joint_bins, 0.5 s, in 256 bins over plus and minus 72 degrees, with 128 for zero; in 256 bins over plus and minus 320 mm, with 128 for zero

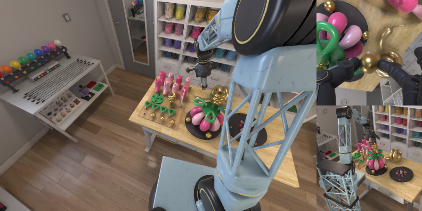R joints -28 21 -18 107 -12 53 11, 672 61 294, 8 -26 -96, 99 12 5, 32, tips 0 -29 175, 30 95 176, 0 26 177, -30 106 172. Torso joints 635. Base. Camera 13 221 848, 59 14 -79, 22 -97 0

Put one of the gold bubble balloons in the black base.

148 132 123 126 132 123 113 29 128 128 128 128 128 128 128 128 128 128 128 128 128 128 128 128
